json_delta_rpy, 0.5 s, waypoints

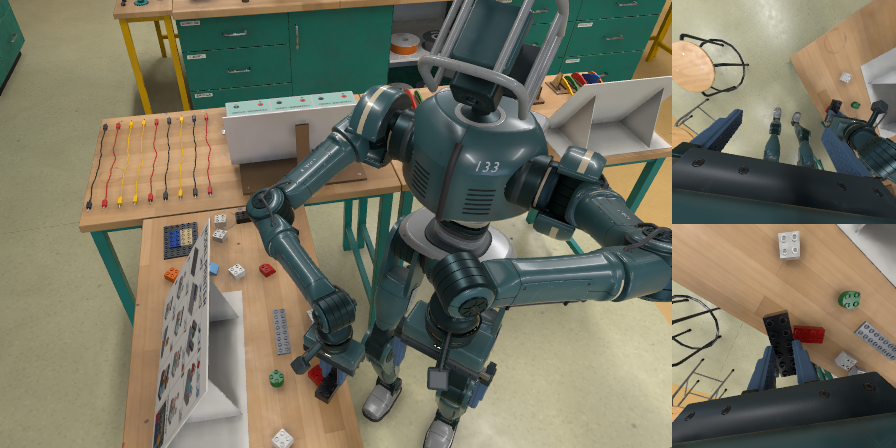R 483 -47 111, 0 1 -100, 3 -100 -1, 25. L 530 160 371, 0 0 -100, 0 -100 0, 110. Base. Camera 935 243 1044, -61 -39 -69, -55 84 1

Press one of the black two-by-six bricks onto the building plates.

{"right": {"position": {"x": -115.1, "y": -129.0, "z": 83.5}, "rotation": {"roll": -0.7, "pitch": -0.2, "yaw": -11.8}, "grip": 0.00}, "left": {"position": {"x": -0.1, "y": -0.1, "z": 0.1}}, "base": {"forward": 0.0, "left": 0.1, "turn_left": 0.0}}
